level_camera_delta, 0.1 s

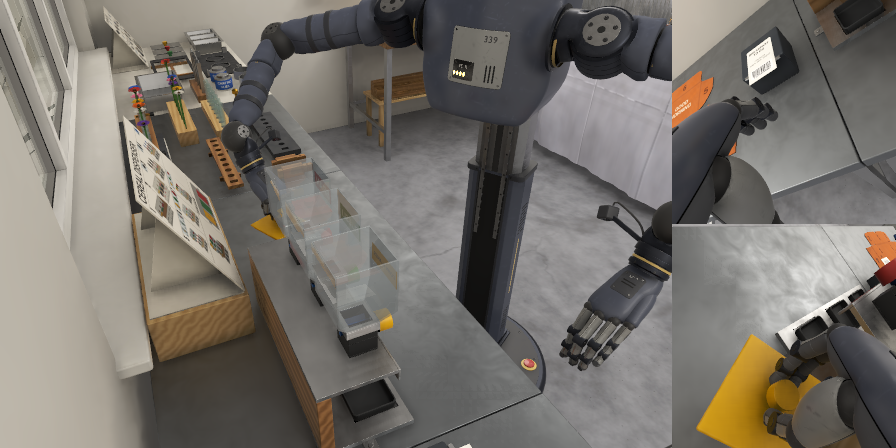R -175 701 1075, -2 100 0, 75 2 -67, 20, tips 15 30 124, 24 64 125, 6 65 125, -10 41 58, -22 41 53. L 398 654 604, 0 100 0, 85 0 52, 96, tips 15 23 117, 22 -117 118, 4 -118 118, -12 -118 115, -28 -115 95. Base. Camera 819, -3 56 83, 100 5 0

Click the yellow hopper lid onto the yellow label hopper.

R543455488500506500485t502520493i498489497m500492496r500501499l500501499 L500500500t500500500r500500500l500500500 B500500500
